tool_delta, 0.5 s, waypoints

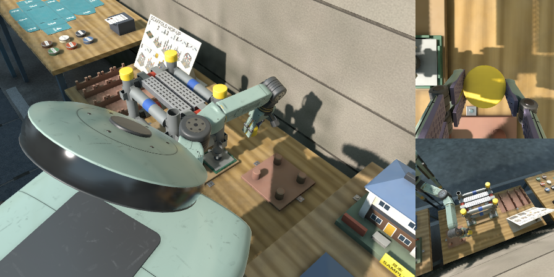R 189 958 1056, -19 96 23, 78 0 63, 49. Base. Camera 1770, 0 69 72, 100 0 0

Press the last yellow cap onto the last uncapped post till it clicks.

R512458363498500506491 B500500500
